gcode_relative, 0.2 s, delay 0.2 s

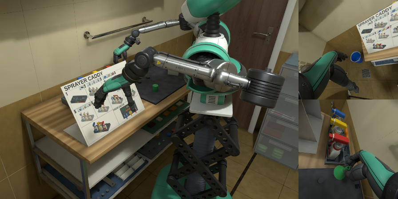R 560 -272 157, -2 0 -100, 79 61 -2, 4, tips 15 37 124, 24 57 125, 6 54 125, -10 42 57, -22 42 51. L 301 437 335, -1 0 -100, -100 0 1, 96, tips 15 12 123, 21 -106 124, 4 -106 125, -12 -107 122, -28 -104 102. Base. Camera 22 1106 797, 20 -83 -52, -96 -26 4

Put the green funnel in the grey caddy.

T1 G91 G1 X35.8 Y23.6 Z-6.2 A-0.1 B0.1 C-0.3 S0.0
